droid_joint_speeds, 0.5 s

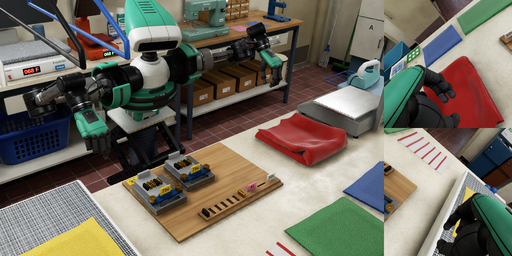R joints 148 86 -108 93 91 -83 8, 481 -489 253, 0 2 -100, 100 -2 0, 8, tips 15 31 124, 15 63 126, 6 43 74, -10 40 66, -22 40 59. L joints 109 74 -63 113 83 -92 37, 482 303 264, 1 0 -100, -100 0 -1, 24, tips 15 -28 124, 24 -66 125, 7 -66 125, -10 -40 66, -22 -39 60. Torso joints 214. Base. Camera 1347 -924 870, -64 59 -49, 67 74 2

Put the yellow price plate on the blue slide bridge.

[-0.01, -0.03, 0.02, -0.10, 0.02, -0.03, -0.08, 0.92, 0.000, 0.000, 0.000, 0.000, 0.000, 0.000, 0.000, 0.000, 0.000, 0.000, 0.000, 0.000, 0.000, 0.000, 0.000, 0.00, 0.00, 0.00, 0.00, 0.00, 0.00, 0.00, 0.75, 0.000, 0.000, 0.000, 0.000, 0.000, 0.000, 0.000, 0.000, 0.000, 0.000, 0.000, 0.000, 0.000, 0.000, 0.000, 0.000, 0.000, 0.000, 0.000]
